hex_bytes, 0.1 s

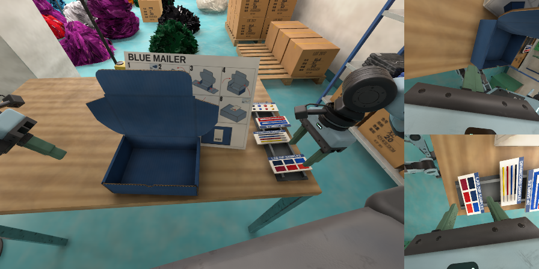R 287 380 255, -14 99 -3, -14 1 99, 67. L -361 333 216, 56 83 -2, 83 -56 -3, 0. Base. Head -13 50. Camera 472, 0 77 64, 100 0 0

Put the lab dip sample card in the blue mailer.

7E880489B8008007EF64A800800800800800800FFF800800800800800
